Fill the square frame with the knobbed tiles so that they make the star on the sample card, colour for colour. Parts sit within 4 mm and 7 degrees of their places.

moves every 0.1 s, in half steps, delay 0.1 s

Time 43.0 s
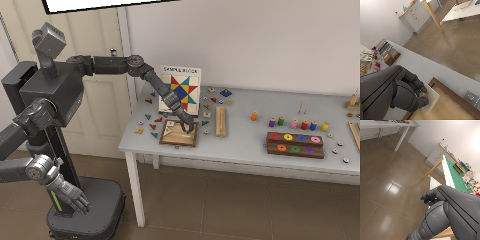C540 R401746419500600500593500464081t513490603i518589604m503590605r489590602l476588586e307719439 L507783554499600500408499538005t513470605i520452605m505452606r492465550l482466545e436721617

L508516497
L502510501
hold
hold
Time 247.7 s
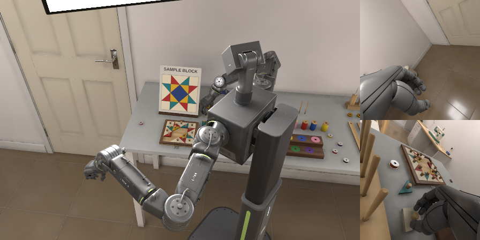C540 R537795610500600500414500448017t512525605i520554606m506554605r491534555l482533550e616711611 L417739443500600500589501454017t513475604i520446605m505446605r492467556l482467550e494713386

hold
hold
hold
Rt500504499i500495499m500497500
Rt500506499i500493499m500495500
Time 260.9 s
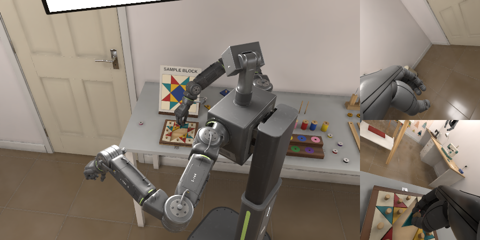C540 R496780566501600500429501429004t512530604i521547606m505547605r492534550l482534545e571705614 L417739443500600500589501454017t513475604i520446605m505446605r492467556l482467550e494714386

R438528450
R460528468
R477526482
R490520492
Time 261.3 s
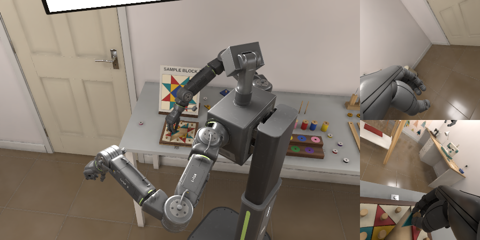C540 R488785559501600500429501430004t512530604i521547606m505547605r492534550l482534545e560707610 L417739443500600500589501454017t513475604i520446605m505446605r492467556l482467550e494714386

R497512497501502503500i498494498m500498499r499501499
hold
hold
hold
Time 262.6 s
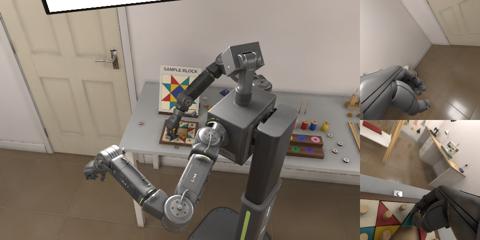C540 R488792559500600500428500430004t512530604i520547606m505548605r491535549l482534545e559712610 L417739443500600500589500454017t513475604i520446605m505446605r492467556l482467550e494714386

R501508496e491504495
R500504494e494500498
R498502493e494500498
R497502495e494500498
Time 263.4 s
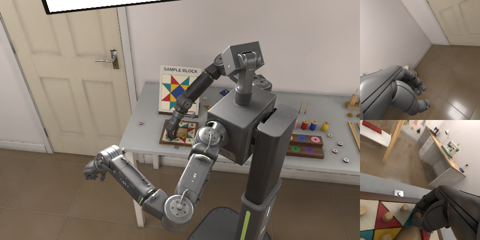C540 R487794558500600500428500430004t512530604i520547606m505548605r491535549l482534545e557712609 L417739443500600500589501454017t513475604i520446605m505446605r492467556l482467550e494713386

Rt500506499i499496499m500498500
Rt500502500i500499500m500499500
Rt500499500i500501500m500501500
Ri500501500
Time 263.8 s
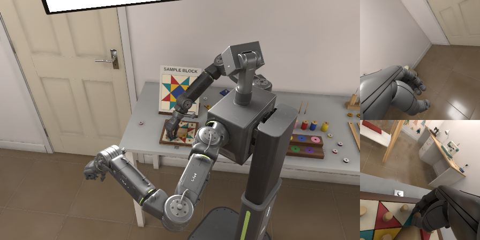C540 R487794558500600500428500430007t511529605i520548606m505549605r491535549l482534545e557712609 L417739443500600500589500454017t513475604i520446605m505446605r492467556l482467550e494713386

Rt500498500i500502500m500502500
Rt500497500i500503500m500503500
Rt501495500i500507500m500505500r500500501l500500501
R503500499i500507500r500498502
Ri500505499r500498503
Rr500498503l500500501
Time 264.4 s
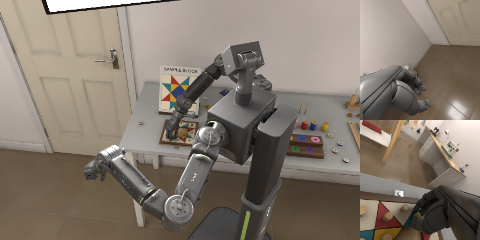C540 R487794558500600500428500430017t512524605i520554606m505554605r491534550l482534545e557712609 L417739443500600500589500454017t513475604i520446605m505446605r492467556l482467550e494713386

R504498499r500500502l500500501
R504490499i500499500r500500502l500500501
R504478501t501500500l500500501
R505462504r500500502l500500501
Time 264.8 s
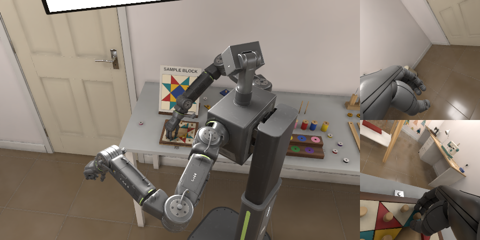C540 R487793558500600500428500430018t512524605i520555605m505554605r491533553l482534547e557711609 L417739443500600500589500454017t513475604i520446605m505446605r492467556l482467550e494713386

R510448508499504502500t500501500l500500501
R525446519499512502500l500500501e537462516
R542448533500520500500r500501501l500500501e556456521 Le500496500
R565458553498532499500l501499502e582464525
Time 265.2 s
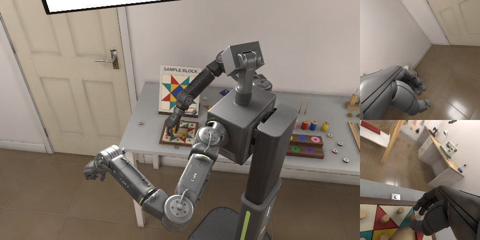C540 R489785560500600500426500433017t513525605i520554605m505554605r491533555l481534548e563706611 L417739443500600500589500454017t513475604i520446605m505446605r492467556l482467550e494713386

R581466567498540499500l501499502
R593474575498548499500
R598478579500550500500
R600484581501552498500
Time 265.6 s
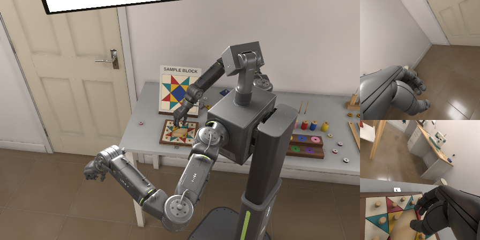C540 R502780570499600499413499451017t513525605i520554605m505554605r492534555l482533550e583703616 L417739443500600500589500454017t513475604i520446605m505446605r492467556l482467550e494714386

R597486583501552498500
R597490583501552498500
R597490583500552500500
R595494584500552500500
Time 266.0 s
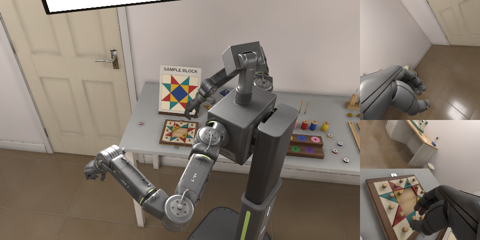C540 R517778583499600500402499478017t513525605i520554605m505554605r492534555l482533550e607706614 L417739443500600500589501454017t513475604i520446605m505446605r492467556l482467550e494714386

R593494583501552498500
R590498584499552497500
R585500587499552497500
R576502588501552498500
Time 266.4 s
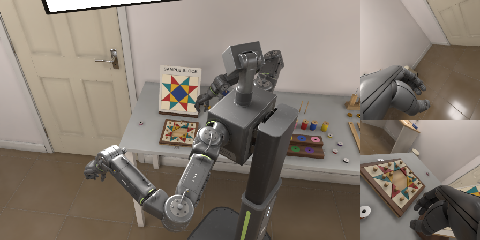C540 R531777597499600499400499507017t513525605i520554605m505554605r492534555l482533550e627709606 L417739443500600500589501454017t513475604i520446605m505446605r492467556l482467550e494713386

R565506591501552498500
R552512593501552498500
R534516595501552498500
R515522595501550498500
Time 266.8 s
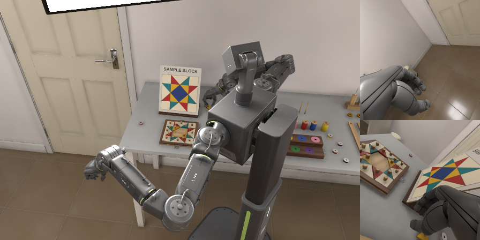C540 R541778611499600499406500535017t513525605i520554605m505554605r492534555l482533550e635710601 L417739443500600500589501454017t513475604i520446605m505446605r492467556l482467550e494713386

R501528593503546499500
R491532579503538499500
R488534561502530501500
R491530539502520501500
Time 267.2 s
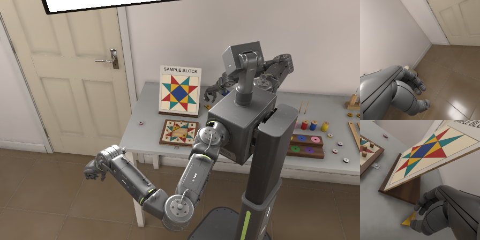C540 R542783625500600499418500557017t513525605i520554605m505554605r492534555l482533550e629710604 L417739443500600500589501454017t513475604i520446605m505446605r492467556l482467550e494713386

R495526522
R499516508
hold
hold
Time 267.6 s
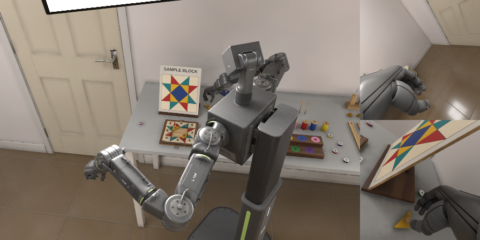C540 R541787629500600499422500562017t513525605i520554605m505554605r492534555l482533550e627710606 L417739443500600500589501454017t513475604i520446605m505446605r492467556l482467550e494714386

hold
R501500498
hold
hold
R501510498
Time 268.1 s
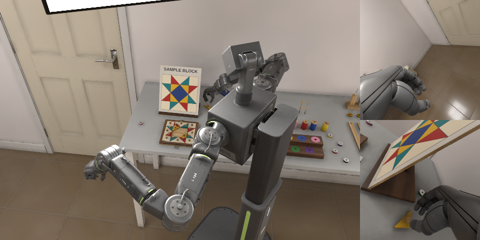C540 R541787629500600500422500562017t513525605i520554605m505554605r492534555l482533550e626710606 L417739443500600500589500454017t513475604i520446605m505446605r492467556l482467550e494713386

R501522498
R500536500
R500542500
R502538501
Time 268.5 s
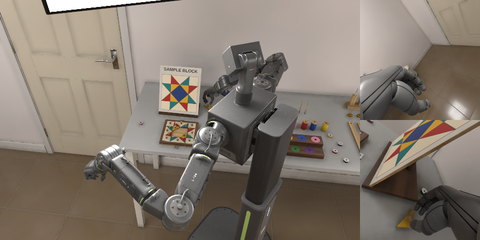C540 R540792629500600500422500562017t513525605i520554605m505554605r492534555l482533550e624711607 L417739443500600500589501454017t513475604i520446605m505446605r492467556l482467550e494713386

R503530499e480500510
Re487496506
hold
R501502498501500498500
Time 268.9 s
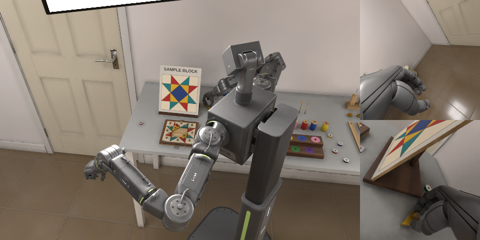C540 R541795629500600500422500562017t513525605i520554605m505554605r492534555l482533550e622711608 L417739443500600500589501454017t513475604i520446605m505446605r492467556l482467550e494713386

R501500498
hold
hold
Rt500506500i500496500m500495500
hold
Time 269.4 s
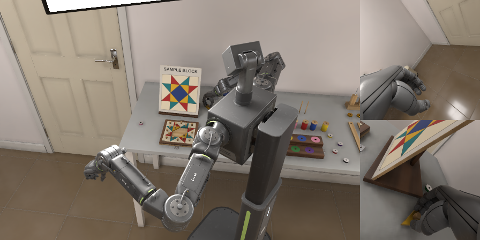C540 R540796629500600500422501562017t513525605i520554605m505554605r492534555l482533550e621711608 L417739443500600500589500454017t513475604i520446605m505446605r492467556l482467550e494713386

Rt500506500i500496500m500495500
Rt500504500i500496500m500495500
Rt500501499i500497500m501500500
Rt501505498i499499500m500498499
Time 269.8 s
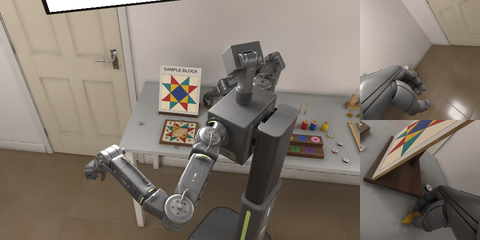C540 R540796629500600500422501562007t512530605i520550605m505549606r492534555l482533550e621710608 L417739443500600500589501454017t513475604i520446605m505446605r492467556l482467550e494713386

Rt501507497i499499499m500498498r500500497l500500498
Rt501506498i499500499m500498499
R503498499t500505499i500498499
R503496499t500504499r500500498l500500498
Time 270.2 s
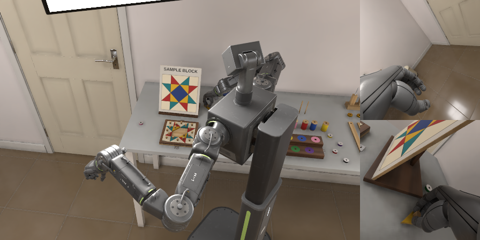C540 R540796629500600500422501562006t513531604i520551605m505549605r492534553l482533548e621711608 L417739443500600500589500454017t513475604i520446605m505446605r492467556l482467550e494713386

R503490499r500501498
R502486501
R501476498
R501466498
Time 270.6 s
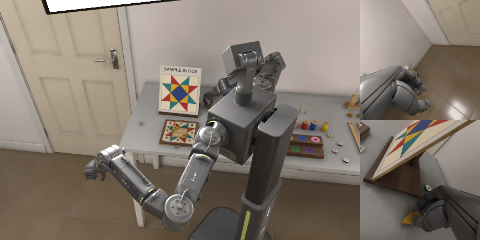C540 R541794629501600500422501562006t513531604i520550605m505549605r492535551l482533546e622710608 L417739443500600500589500454017t513475604i520446605m505446605r492467556l482467550e494713386

R503452492
R506438481
R510434457
R513438428500498500500
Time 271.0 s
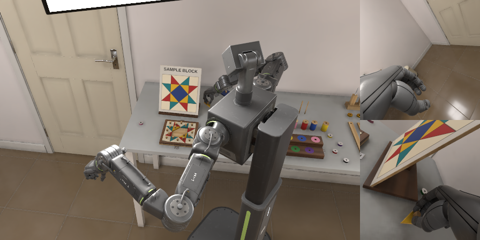C540 R541787628500600500422500562006t513531604i520550605m505549605r492535551l482533546e627709605 L417739443500600500589500454017t513475604i520446605m505446605r492467556l482467550e494713386

R508450406500496500500t500505499i499497499m500497499r500500499l500501499
R496464391500494500500
R472476388t500506498
R445488391500494500500r500501499l501501499
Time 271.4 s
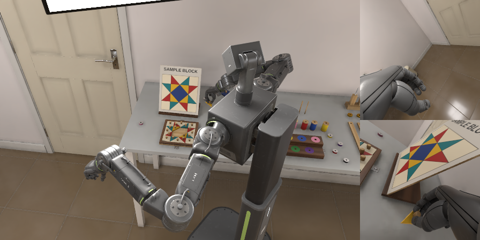C540 R541779613500600501421500561005t513531605i520550605m505549605r492535550l482534546e630709604 L417739443500600500589501454017t513475604i520446605m505446605r492467556l482467550e494713386

R420496398
R402502402
R390506405497500501500
R388510404497502501500
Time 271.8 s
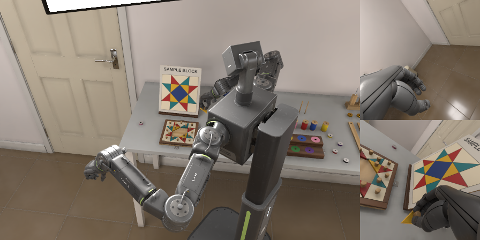C540 R528778597501600501419500559005t513532604i520550605m505549605r492536549l482535545e609709613 L417739443500600500589501454017t513475604i520446605m505446605r492467556l482467550e494713386

R392512407499504502500e315518519
R400516412499506502500e326516504
R416522424
R435526441499504502500
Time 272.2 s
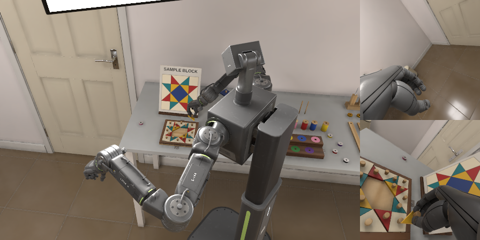C540 R509781581500600500421500561005t513532604i520550605m505549605r492536549l482535545e581712615 L417739443500600500589500454017t513475604i520446605m505446605r492467556l482467550e494713386

R457528458e417516483
R477528475
R491522489t500503500
Rr500499500l500499500
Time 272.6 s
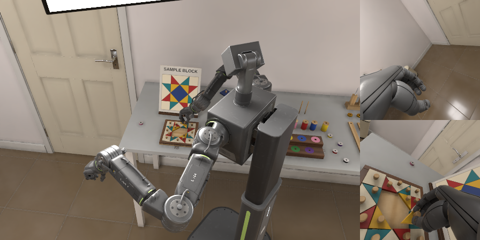C540 R503785576500600500422500562005t513532604i520550605m505549605r492536549l482535545e570715613 L417739443500600500589500454017t513475604i520446605m505446605r492467556l482467550e494714386

Ri500498500l500499501
Rt500505499r500499501
hold
hold
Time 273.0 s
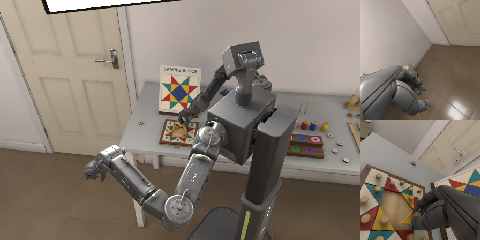C540 R503786575500600500422500562006t512531605i520550605m505548605r492535550l482534546e570715613 L417739443500600500589501454017t513475604i520446605m505446605r492467556l482467550e494714386

R506506500
R508512501502500501500
R508522501
R506526502
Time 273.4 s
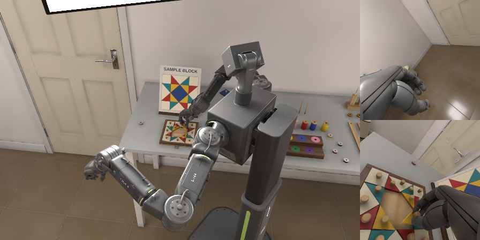C540 R503787575500600500422500562005t512531605i520550605m505548605r492535550l482534546e570716613 L417739443500600500589500454017t513475604i520446605m505446605r492467556l482467550e494714386

R504526501500498500500
R504524501
R504518501
R504512501500500500500
